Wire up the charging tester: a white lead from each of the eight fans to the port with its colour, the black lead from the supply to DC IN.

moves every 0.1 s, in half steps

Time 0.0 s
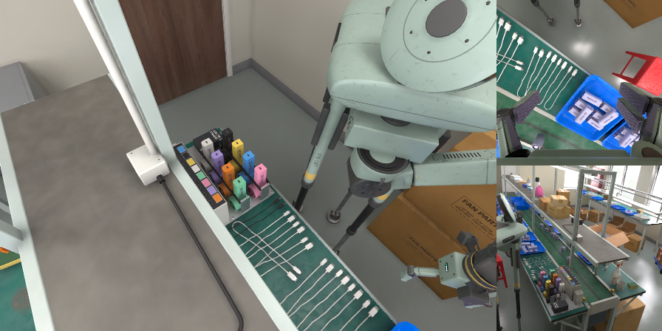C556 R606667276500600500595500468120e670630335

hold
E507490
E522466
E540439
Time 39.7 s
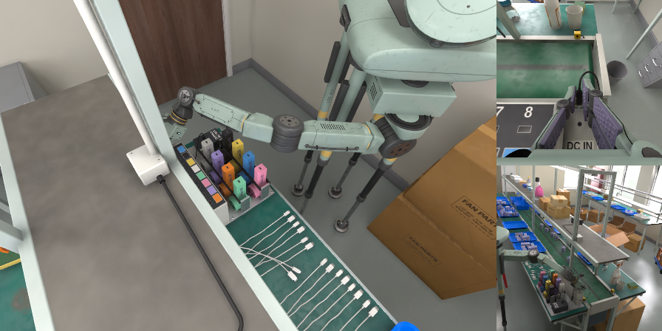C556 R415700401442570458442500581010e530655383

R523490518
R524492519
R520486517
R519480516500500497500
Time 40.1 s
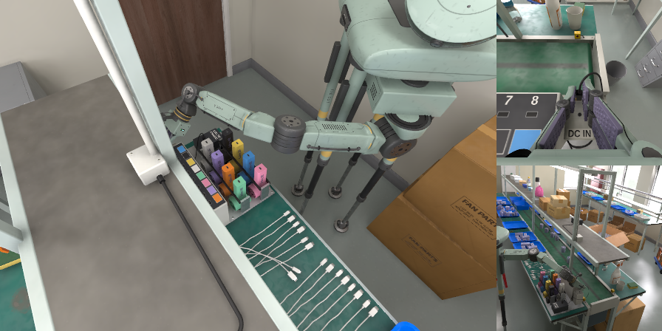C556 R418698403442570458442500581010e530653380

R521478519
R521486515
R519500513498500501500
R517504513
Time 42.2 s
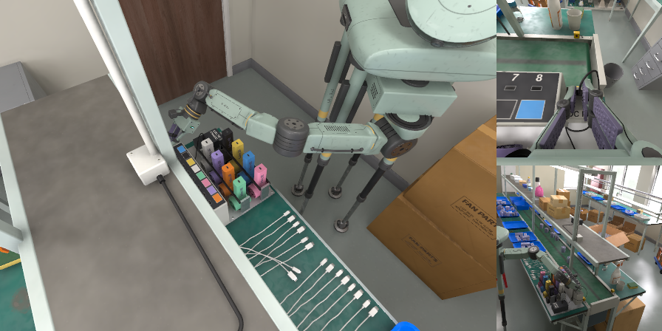C556 R424699408437566458442497581010e531651376

R498528501
R498532501
R500532500
hold
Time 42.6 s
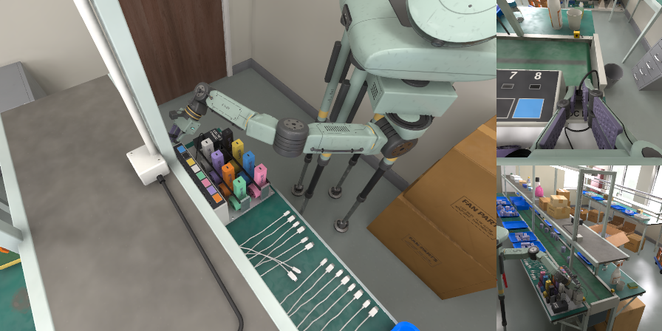C556 R424700408437565457442497581010e531652376

R498532501
R498532501502500496500
hold
R498528501
R498516501
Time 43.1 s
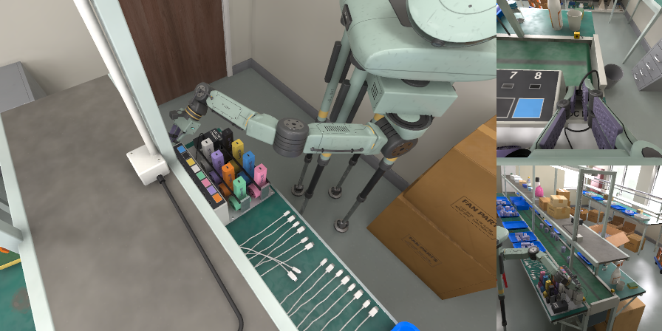C556 R424700408437564457441497581010e531652376

R498502501
R498498501
hold
hold
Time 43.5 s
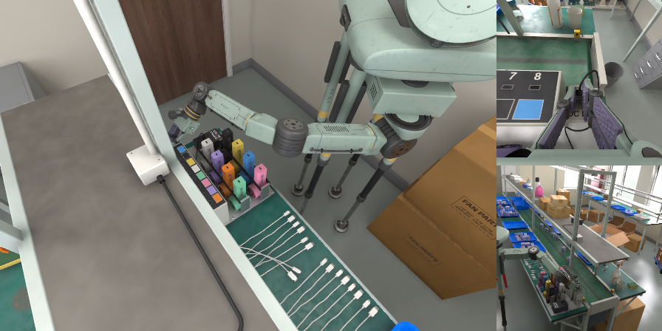C556 R424700408438566458441497581010e531652376

R500500500
R500502500500500500510
R500502500500500500506
hold
hold
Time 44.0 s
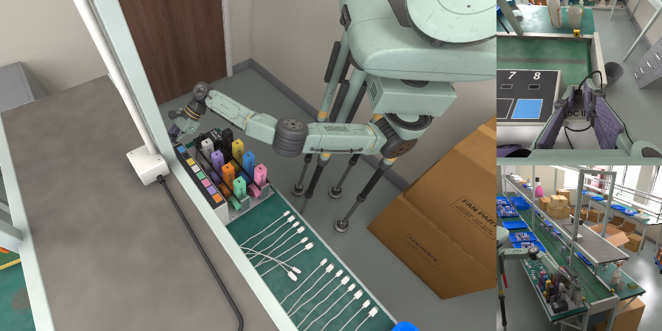C556 R424700408438566458441497581016e531652376

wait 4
R500502497
hold
hold
R512490506
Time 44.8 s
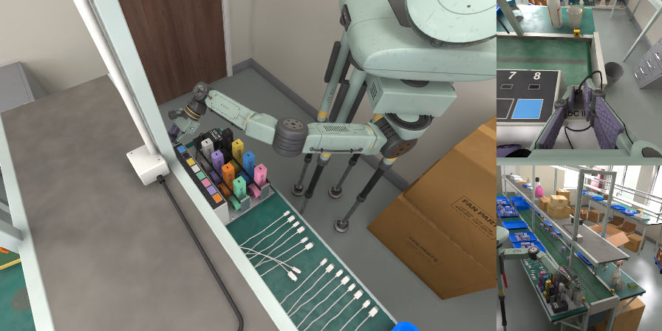C556 R424700408438566458441497581016e531652376

R523476515
R534454522502502499500
R537440523503504498500
R536426516504510495500
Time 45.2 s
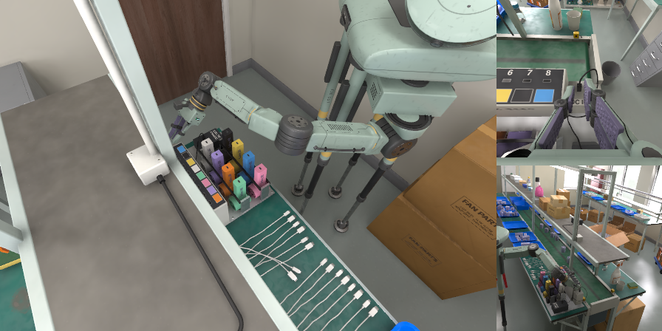C556 R431690412438567460443497582016e533647373

R540418503504514492500
R549420482506516488500
R559430462508518487500
R566454442507520485500e544484398
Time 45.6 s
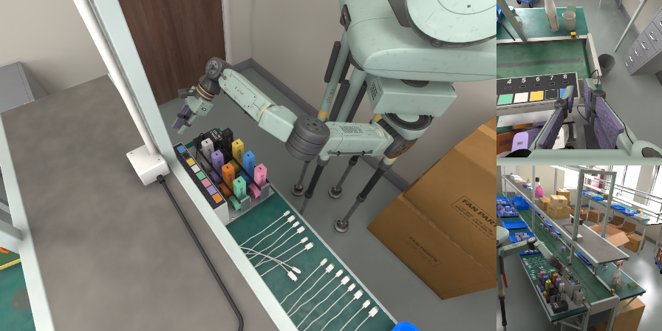C556 R442675407439573470453497588016e539637362

R574472426507522485500e549508385
R579488415507522485500e560512382
R581498414504520485500e568510390
R579504415504520485500
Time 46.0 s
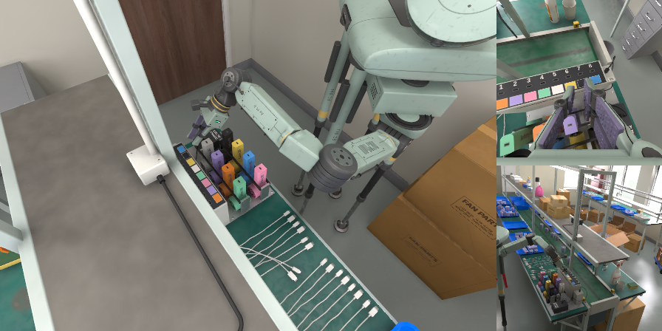C556 R458672391442580482467498594016e551638338

R579508412504520485500
R580510409504520482500
R583508410503520483500
R582508413503520483500
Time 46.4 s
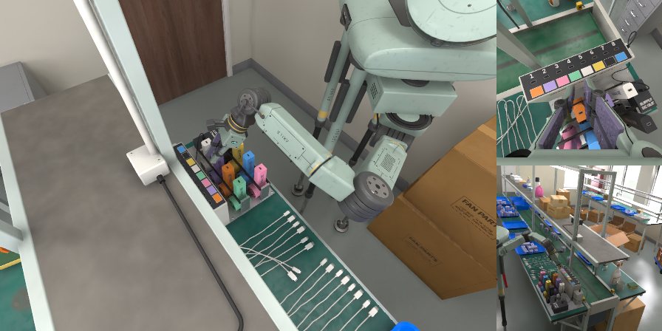C556 R475674373449586492481498598016e568641320

R582508413503522483500
R579510412501522482500
R580514409501520482500e590518454
R581518414500520483500
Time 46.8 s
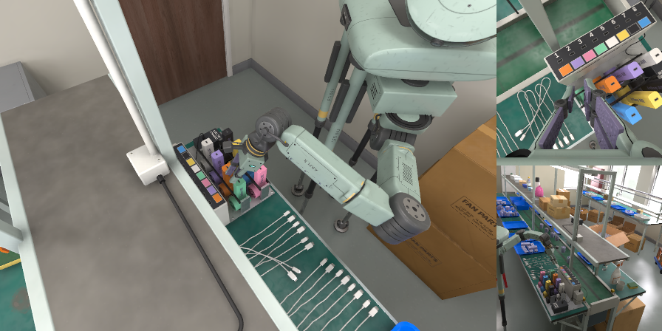C556 R491676355458591499495499600016e587646308

R581522414500520483500
R579530415500522483500
R577536416500522483500
R574542418497520482500
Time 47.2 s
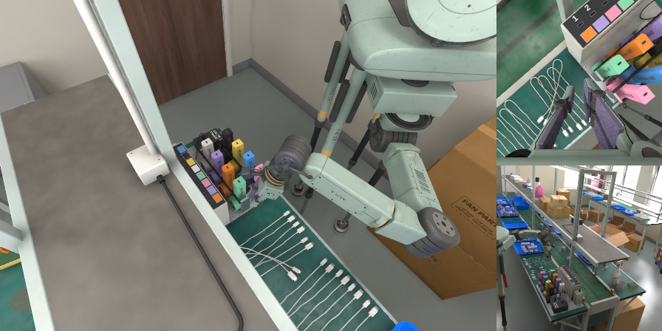C556 R508682338469595504511499599016e604652302

R575546420497520482500
R574552421495520484500
R573556424495520484500e561538492
R572558425495520484500
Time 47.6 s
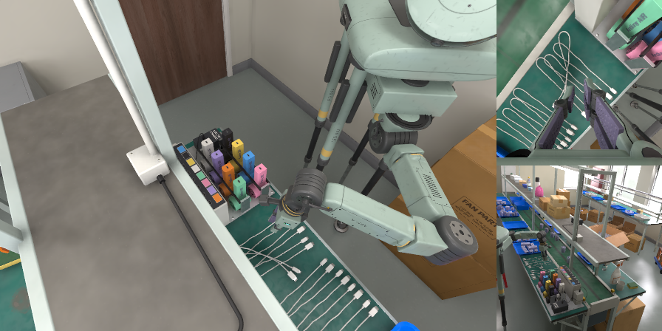C556 R523693322481598505525500597016e618659300

R572558425495520484500
R570560426494520485500
R566564432494520485500
R561572438494520485500
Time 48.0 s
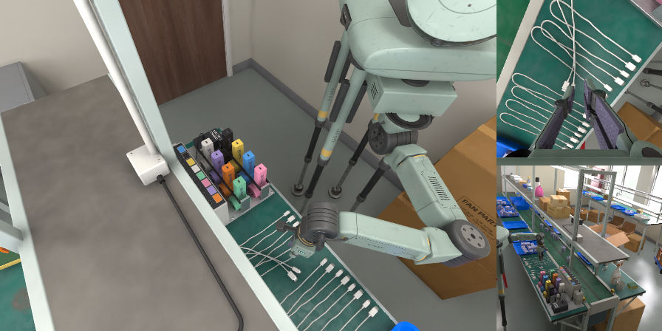C556 R537706307492600504539500592016e629665300

R551578445492518486500
R538580460495516489500
R526576474494512492500
R513550488496506495500
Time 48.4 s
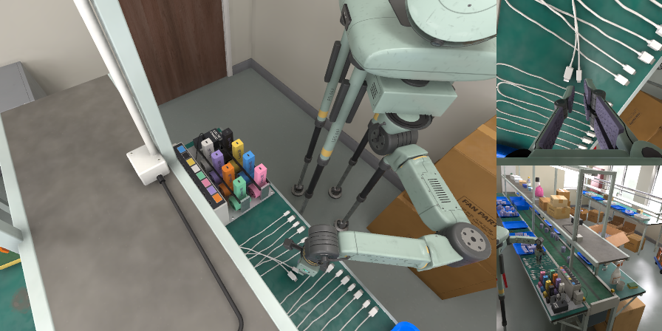C556 R545722299500600501548500587016e635670301

R505518496
hold
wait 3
R498498501
hold
